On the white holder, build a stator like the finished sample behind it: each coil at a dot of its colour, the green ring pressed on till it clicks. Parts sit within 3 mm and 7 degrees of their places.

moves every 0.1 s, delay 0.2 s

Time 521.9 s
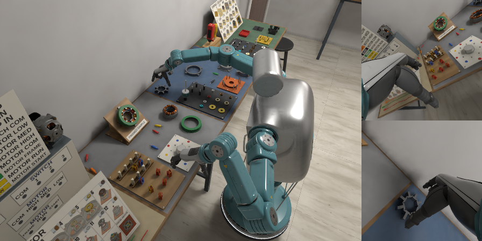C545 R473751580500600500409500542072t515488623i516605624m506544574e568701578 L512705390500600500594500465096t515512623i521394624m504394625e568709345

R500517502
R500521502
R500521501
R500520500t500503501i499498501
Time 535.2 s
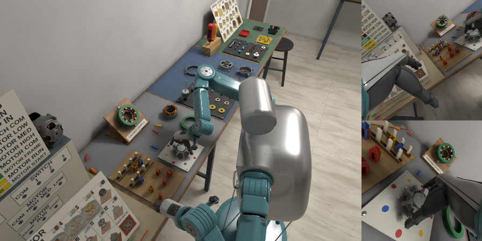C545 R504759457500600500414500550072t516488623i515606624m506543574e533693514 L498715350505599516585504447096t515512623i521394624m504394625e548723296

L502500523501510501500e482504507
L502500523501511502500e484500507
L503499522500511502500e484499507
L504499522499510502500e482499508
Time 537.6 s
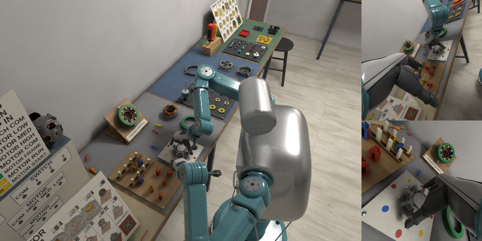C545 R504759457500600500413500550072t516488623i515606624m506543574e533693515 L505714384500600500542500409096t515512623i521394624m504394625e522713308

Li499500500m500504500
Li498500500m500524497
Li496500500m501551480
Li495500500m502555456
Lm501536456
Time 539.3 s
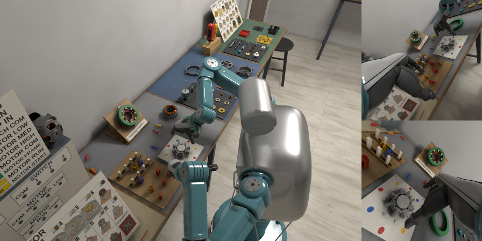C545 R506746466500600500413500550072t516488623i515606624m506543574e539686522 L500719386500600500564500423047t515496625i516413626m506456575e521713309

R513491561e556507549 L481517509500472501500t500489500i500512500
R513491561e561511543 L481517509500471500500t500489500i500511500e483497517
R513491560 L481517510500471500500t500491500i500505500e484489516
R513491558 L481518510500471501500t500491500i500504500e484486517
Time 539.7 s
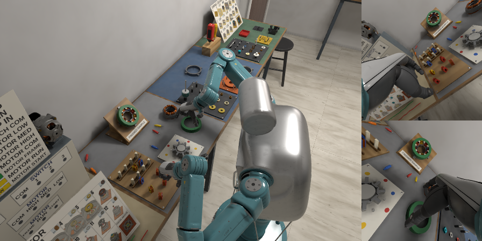C545 R511741491500600500413500550072t516488623i515606624m506543574e560687544 L492726390501600500589500455029t515486625i516428626m506456575e514715314

R512492550 L481518509500472501500t500500499i500504499e484486521
R509494540 L481518509500472500500t500490498i501515497m500500498e484484522
R506496528 L481518509500472500500t500497500i500501500m500500499e484484524
R504498518 L482517509500472501500i499497501m500500501e484487526
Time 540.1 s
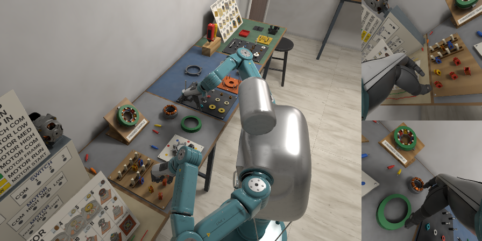C545 R517737514500600500413500550072t516488623i515606624m506543574e585694556 L484734394500600500600500496018t515478624i516434625m506456574e508710322

R502498509 L483516508500474501500t500499500i499497500m500500501e486488527
L484515507500476500500t500499500i499497500e489487524
L486513506500479500500i500498500e491488523
L488512506500481500500e493489519
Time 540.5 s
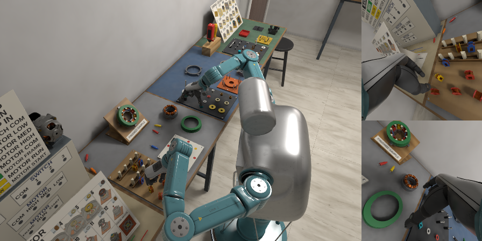C545 R518736521500600500413500550072t516488623i515606624m506543574e594697558 L477741398500600500594500535013t515474624i515436625m506456575e501704333

L490510505500485500500e494493517
L493506504500489501500e496495512
L495505503500492501500e497497510
L496503502500494500500e499494506
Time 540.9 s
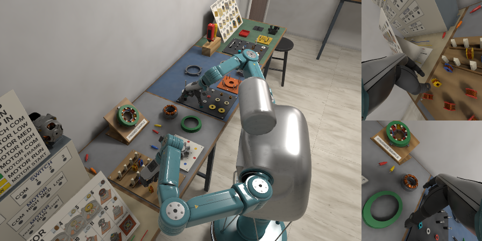C545 R518737521500600500414500550072t516488623i515606624m506543574e594697558 L472746400500600500582500558013t515473624i515434625m506456574e498699341

L498503501
L499501501500499500500
hold
hold
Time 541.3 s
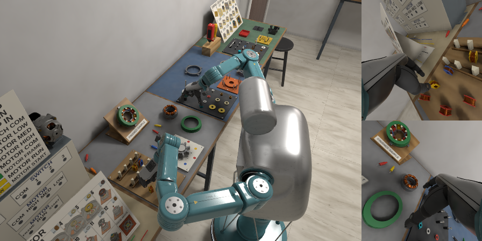C545 R518736521500600500414500550072t516488623i515606624m506543574e594697558 L470747401500600500577500563013t515473624i515434625m506456574e497698344

R500500500
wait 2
L500505500
L500511500500499500500e500498499
L501516500e500496501
L501517500t500498500i500501500e500495502
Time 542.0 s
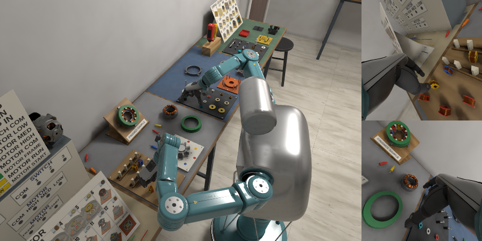C545 R518736521500600500414500550072t516488623i515606624m506543574e594697558 L470748401500600500577500564013t515473624i515434625m506456574e497698345

L500515500t500496500i500504500e500496502
L500510500e500497501
Lt500496500i500504500e500498501
L500501500t500497500i500504500
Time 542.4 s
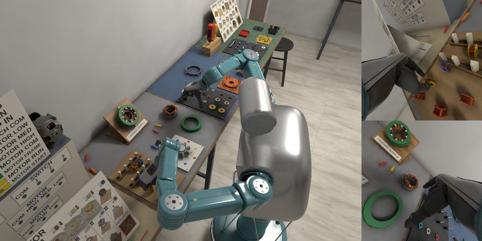C545 R518736521500600500414500550072t516488623i515606624m506543574e594697558 L470755401500600500577500564011t516472624i516435625m506456574e497696346

Lt499497500i500504500
Lt499497500i500504500
Lt500496500i501504500
Lt500498499i500503499
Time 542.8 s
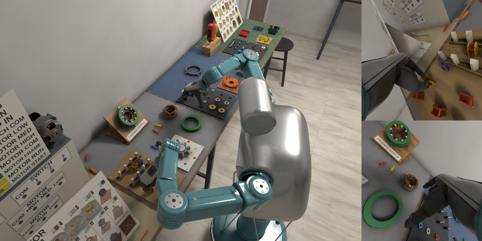C545 R518736521500600500414500550072t516488623i515606624m506543574e594697558 L470756401500600500577500564005t515468624i516439625m506456574e497696346

Lt501494498i501507498m500500497
Lt501489496i501511496
Li502510496m500500497e501494500
Lt501488497i502511497m500500497
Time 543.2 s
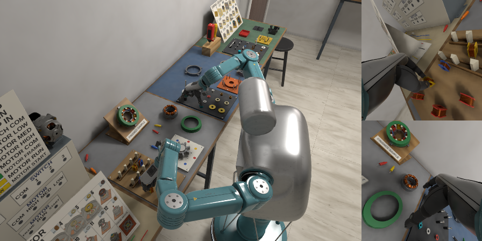C545 R518736521500600500414500550072t516488623i515606624m506543574e594697558 L470756401500600500577500564004t515467624i516441625m506456574e497696346

Lt501489497m500500497
Lm500500497
Li501511496m500500497
L500499500
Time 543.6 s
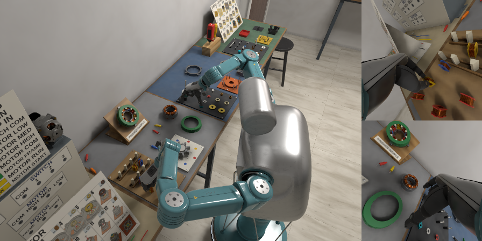C545 R518736521500600500414500550072t516488623i515606624m506543574e594697558 L470756401500600500577500564002t515466624i516441626m506456570e497694346

L500491500m500500497e502490501
L500481501e505477502
L502472505500501500500m500500497e507469505
L505468513500503500500e507471509
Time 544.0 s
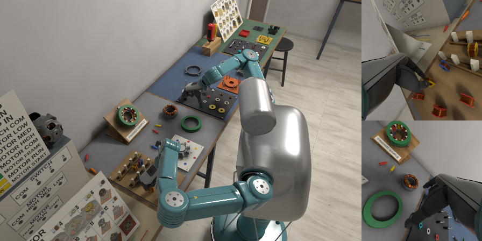C545 R518737521500600500414500550072t516488623i515606624m506543574e594697558 L470755401500600500577500564002t515466624i516442625m507456567e497693346

L510476528500507500500e502480520
L515488544500511500500m500499498e497489535
L520497556500513499500e495495546
L522499562500515500500e497496549
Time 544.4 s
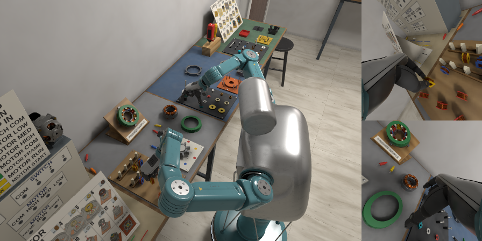C545 R518736521500600500414500550072t516488623i515606624m506543574e594697558 L473743407500600500580500560002t515466624i516442625m507456564e500682351

L523500563500515500500e500498551
L523501562501515500500e503501550
L520503554501514500500e505502543
L516507544501511500500
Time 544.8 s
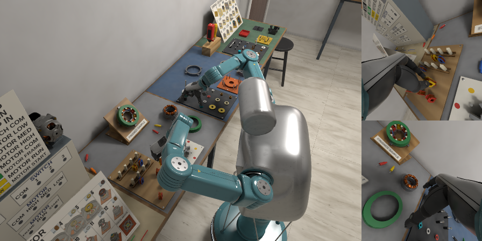C545 R518736521500600500414500550072t516488623i515606624m506543574e594697558 L482742432500600499591500542003t515466624i516442625m507455563e499680372

L510518529501507500500
L505527515501504500500
L502524506
L501516501
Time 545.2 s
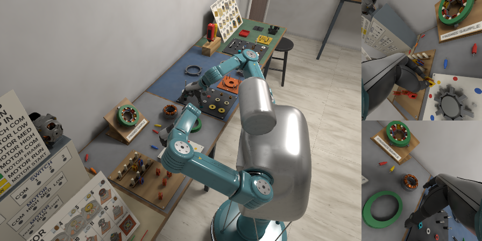C545 R518736521500600500414500550072t516488623i515606624m506543574e594697558 L489746451500600500596500527003t515466624i516442625m507455562e500683388

L500508500500500500500
L500503499
hold
hold
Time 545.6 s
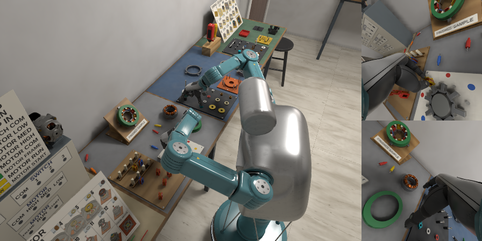C545 R518736521500600500414500550072t516488623i515606624m506543574e594697558 L489754453500600500597500526003t515466624i516442625m507455562e500687390

hold
L502503502500503500500
L504506504500506500500
L504505504500510500500
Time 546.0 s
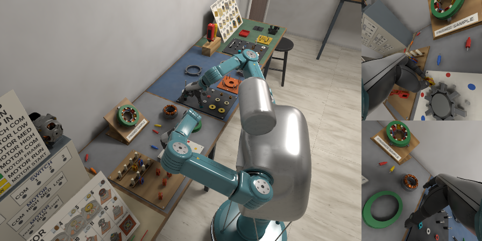C545 R518736521500600500414500550072t516488623i515606624m506543574e594697558 L489754453500600500597500525003t515466624i516442625m507455562e499687390

L503502502500513500500
L502500499500509500500e499496493
L502500498500502499500
L503500499500494499500
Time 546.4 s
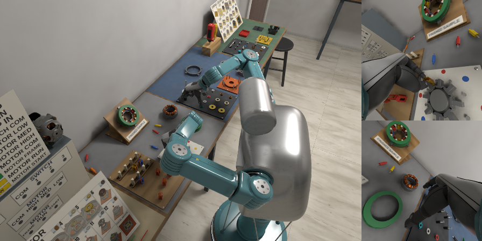C545 R518736521500600500414500550072t516488623i515606624m506543574e594697558 L491755454500600500599500511003t515466624i516442625m507455562e499688388

L504500500501487499500
L506500501501484499500
L507500501500484499500
L506500502500490499500
